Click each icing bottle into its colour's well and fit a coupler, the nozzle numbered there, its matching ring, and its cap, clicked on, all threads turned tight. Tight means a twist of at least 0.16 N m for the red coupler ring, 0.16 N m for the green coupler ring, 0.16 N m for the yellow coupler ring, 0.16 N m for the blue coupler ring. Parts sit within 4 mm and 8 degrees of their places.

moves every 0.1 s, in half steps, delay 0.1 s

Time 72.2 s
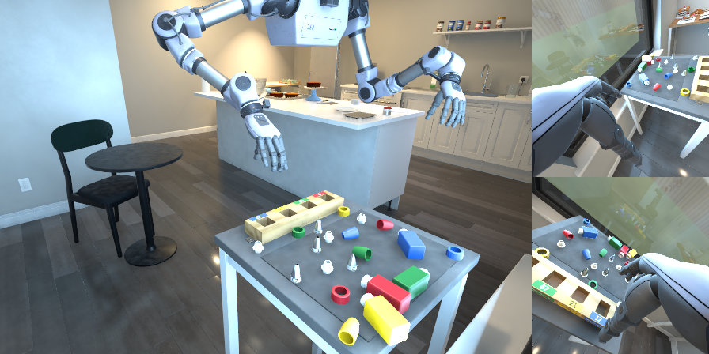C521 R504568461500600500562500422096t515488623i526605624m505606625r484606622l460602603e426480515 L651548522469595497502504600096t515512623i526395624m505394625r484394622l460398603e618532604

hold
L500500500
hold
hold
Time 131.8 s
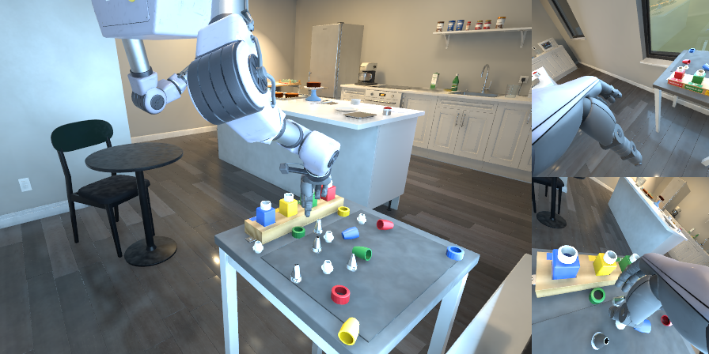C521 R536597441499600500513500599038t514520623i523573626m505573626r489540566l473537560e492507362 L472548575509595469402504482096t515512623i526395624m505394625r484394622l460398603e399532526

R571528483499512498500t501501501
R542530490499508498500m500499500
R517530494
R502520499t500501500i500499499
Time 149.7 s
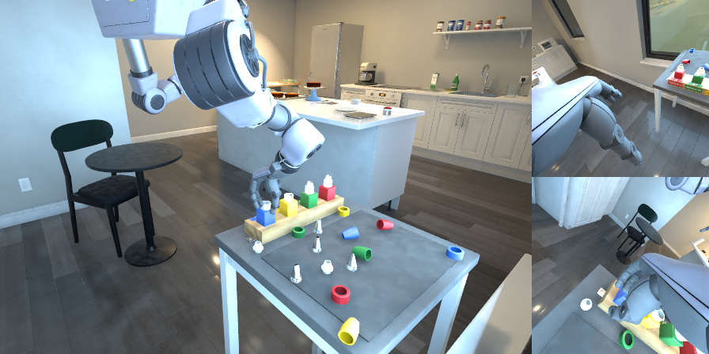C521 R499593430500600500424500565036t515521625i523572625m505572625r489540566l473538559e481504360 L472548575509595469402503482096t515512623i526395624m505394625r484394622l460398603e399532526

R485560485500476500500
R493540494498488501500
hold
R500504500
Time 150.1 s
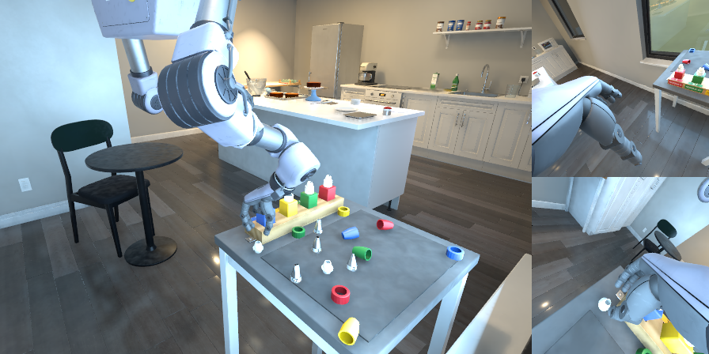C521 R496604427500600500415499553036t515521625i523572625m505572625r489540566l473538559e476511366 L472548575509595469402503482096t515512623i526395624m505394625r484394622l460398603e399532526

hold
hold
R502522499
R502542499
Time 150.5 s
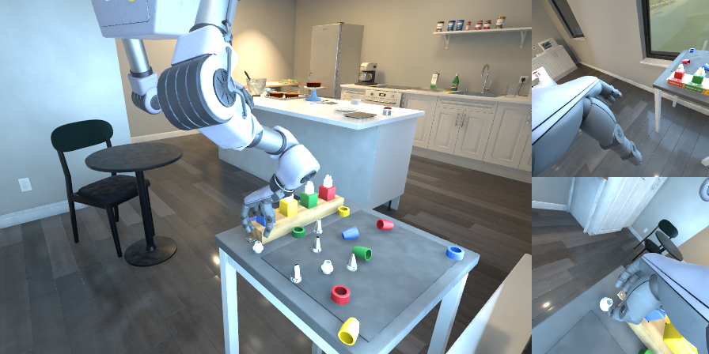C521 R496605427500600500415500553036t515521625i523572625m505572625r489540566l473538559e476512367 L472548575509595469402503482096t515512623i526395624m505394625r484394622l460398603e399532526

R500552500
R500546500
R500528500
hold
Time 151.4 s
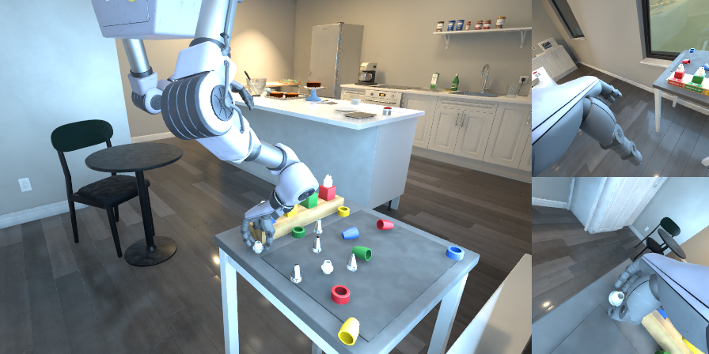C521 R496615426500600500415500553032t515524625i523570625m505571625r489540566l473538559e475517373 L472548575509595469402503482096t515512623i526395624m505394625r484394622l460398603e399532526

Rt500506500i500495500m500496500
Rt500505500i500495500m500496500
Rt500505500i500495500m500496500
Rt500505500i500495500m500496500
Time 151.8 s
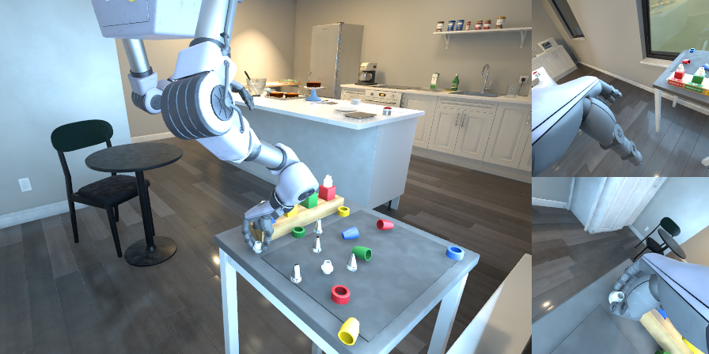C521 R496615426500600500415500553019t515531625i522564625m505566625r489540566l473538559e475517373 L472548575509595469402503482096t515512623i526395624m505394625r484394622l460398603e399532526

Rt500505500i500495500m500496500
Rt501502499i500499500m500499500
Rt501508498i500497499m500498499r500500499
Rt502513496i500495498m500495498r500500497l500500498
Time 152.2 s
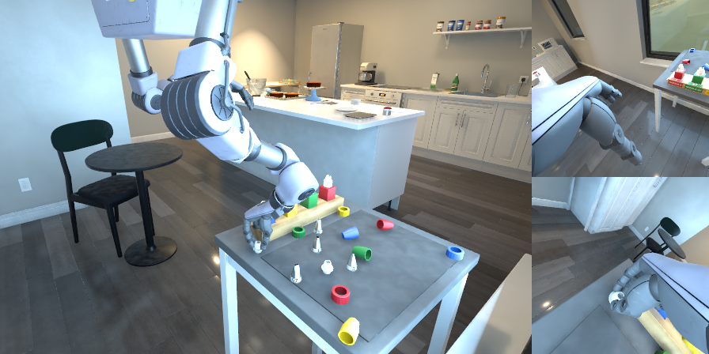C521 R496615426500600500415500553016t515532625i522562626m505564626r489540566l473538559e475517373 L472548575509595469402503482096t515512623i526395624m505394625r484394622l460398603e399532526

Rt502515495i499493497m500493497
R500490500i499492497r500500497l500500498
R500470500t501514495i499490497m500493497r500500497l500500498
R502444504m500494498l500500498
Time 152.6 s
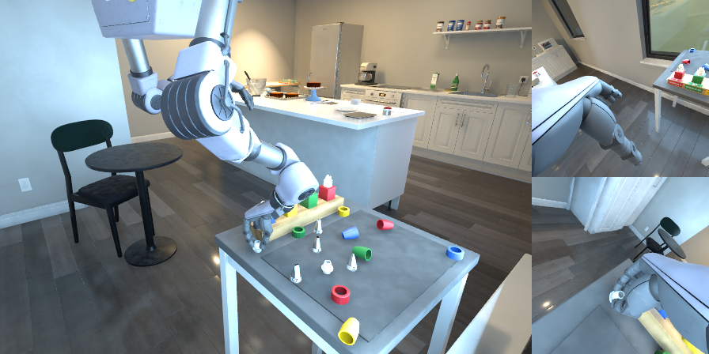C521 R496613427500600500415500553013t515535624i522562625m505563625r489540562l473538557e475515371 L472548575509595469402503482096t515512623i526395624m505394625r484394622l460398603e399532526

R503420512r500500497l500500498
R506406519
R506408524t503514496r500501497l500501498
R507422530
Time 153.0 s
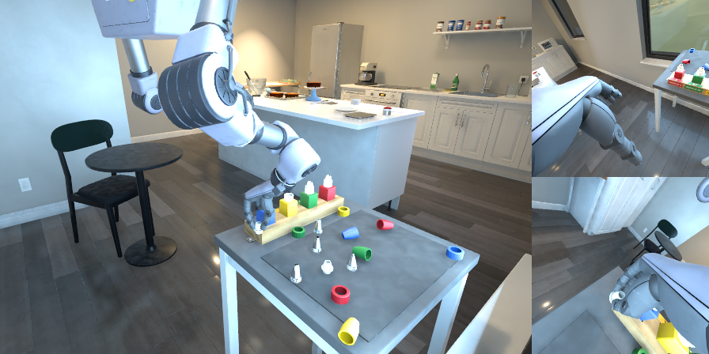C521 R497596429500600500415500553013t514534624i522561625m505563625r489540559l473538555e479508363 L472548575509595469402503482096t515512623i526395624m505394625r484394622l460398603e399532526

R507436534
R510452542r500501499l500501498
R512468547
R512484556
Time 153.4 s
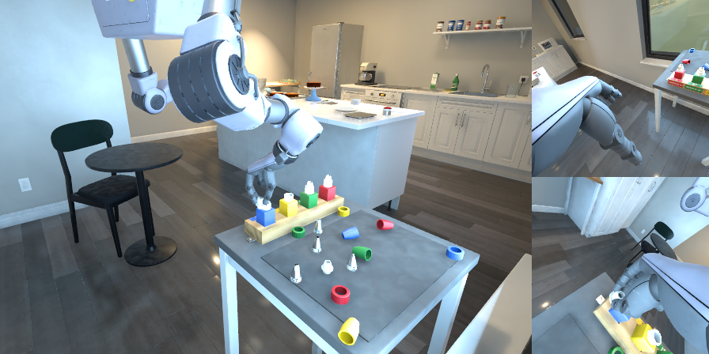C521 R499584437500600500415500553013t515534624i522561625m505562625r488542557l472539552e481509364 L472548575509595469402503482096t515512623i526395624m505394625r484394622l460398603e399532526

R512498560i499491497r500501499l500501499
R510508552
R508518532
R506520513
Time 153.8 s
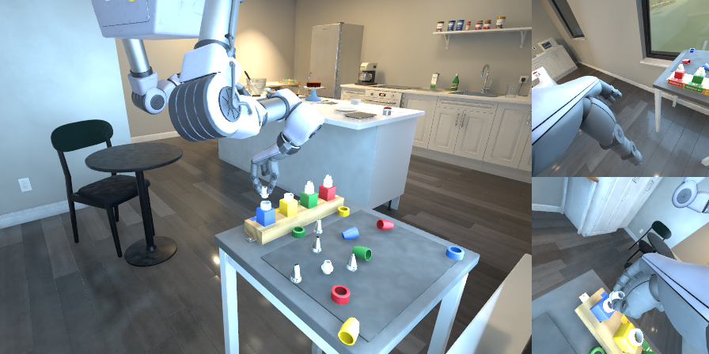C521 R501584448500600500415500553013t515534624i522561625m505562625r488543556l472540551e476520377 L472548575509595470402503482096t515512623i526395624m505394625r484394622l460398603e399532526

hold
R500502500
hold
hold
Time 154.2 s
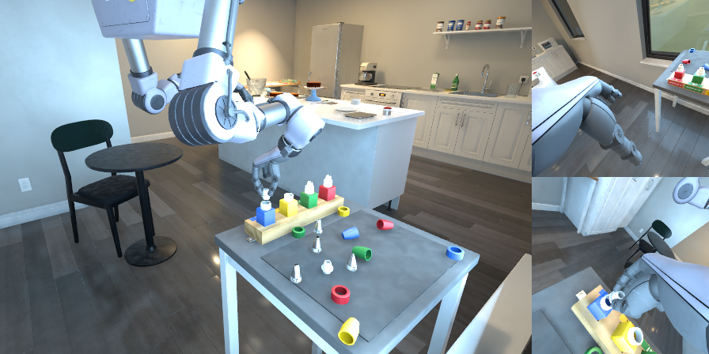C521 R501586449500600500415500553013t515534624i522561625m505562625r488543556l472541551e475521378 L472548575509595469402503482096t515512623i526395624m505394625r484394622l460398603e399532526

R501510497503500503500
R501518497505500506500
R501520497
R502516499
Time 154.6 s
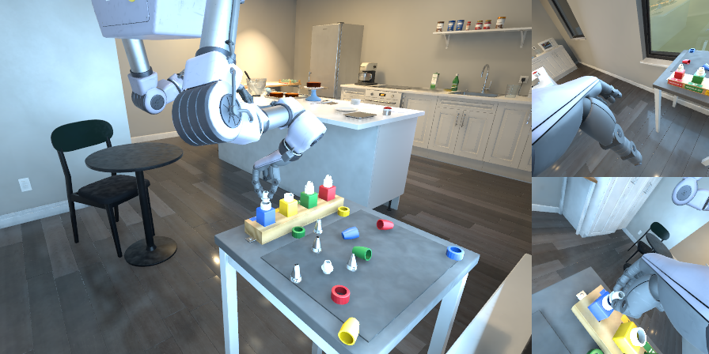C521 R502589448497600502415496553013t515534624i522561625m505562625r488543556l472541551e478520377 L472548575509595469402503482096t515512623i526395624m505394625r484394622l460398603e399532526

R500512500
R500512500
R500510500
R500506500
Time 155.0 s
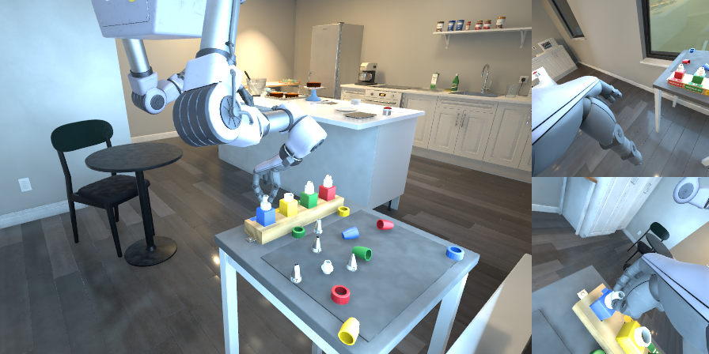C521 R501591448497600502415496553013t515534624i522561625m505562625r488543556l472541551e477521378 L472548575509595469402503482096t515512623i526395624m505394625r484394622l460398603e399532526

hold
R500502500
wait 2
Rt501507498i500496499m500497499
Rt499500500i500499500m500499500
Rt500499500i500501500m500501500
hold
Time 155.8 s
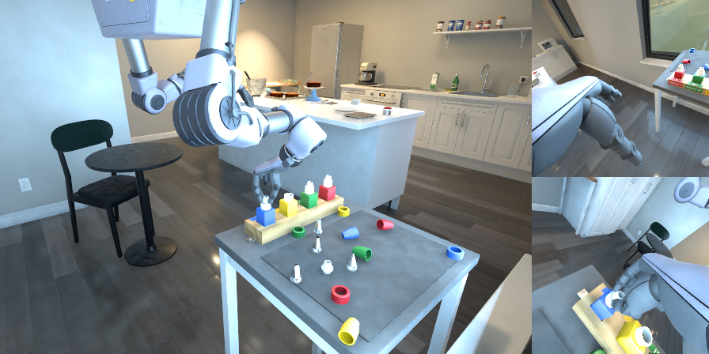C521 R502592448497600502415496553015t514533625i522562626m505562625r488543556l472541551e477521378 L472548575509595469402503482096t515512623i526395624m505394625r484394622l460398603e399532526

Rt501500500i500501500m500502500
R500500500t500499500i500502500m500502500
Rt500495500i501505500m500506501
Rt500489499i501508499m500511500r500498505l500498504
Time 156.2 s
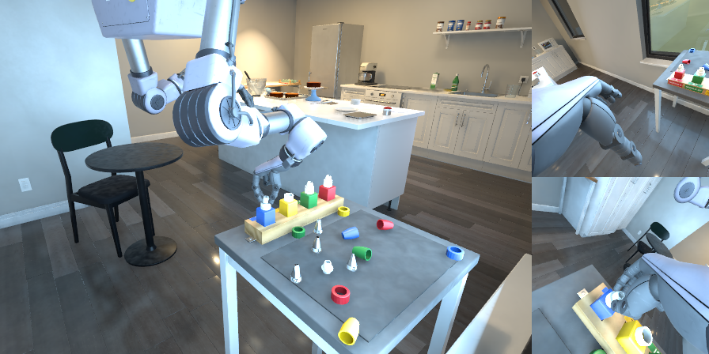C521 R502592448497600502415496553018t514532625i522564626m505565625r488543556l472541551e477521378 L472548575509595469402503482096t515512623i526395624m505394625r484394622l460398603e399532526

Ri501507500m500510501r500499505l500499504
Rt501494500m500505500r500500506l500499504
Rm500499500r500499505l500499504
Rr500499505l500499504
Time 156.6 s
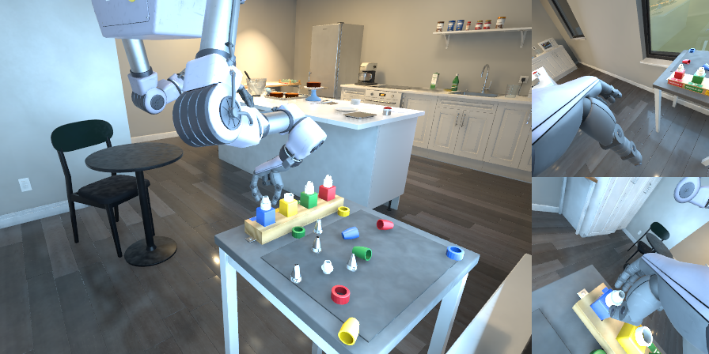C521 R502592448497600502415496553036t515522624i523571625m505574625r488542562l473539555e477521378 L472548575509595469402503482096t515512623i526395624m505394625r484394622l460398603e399532526

Rl500499503
Rl500499502
R500492500
R500478500
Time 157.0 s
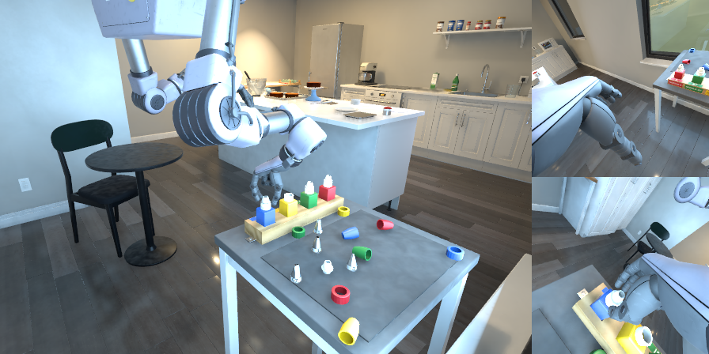C521 R502592448497600502415496553036t515521624i523572626m505572625r489541566l473538559e477521378 L472548575509595469402503482096t515512623i526395624m505394625r484394622l460398603e399532526

R507470492
R519472478500498500500
R534478458500496500500
R550484440500496500500
